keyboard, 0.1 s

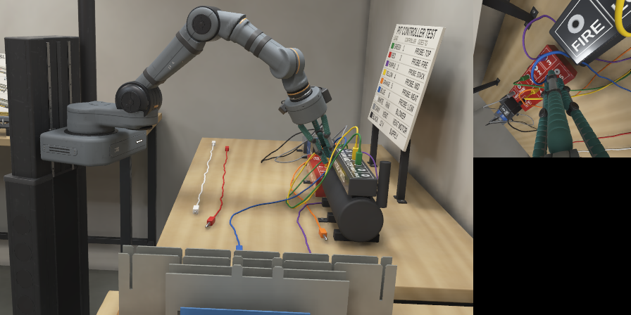R 268 375 1601, 46 86 22, -4 26 -96, 16. Base. Camera 1347, 1 23 97, 100 -3 0

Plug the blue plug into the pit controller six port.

> f2 x16
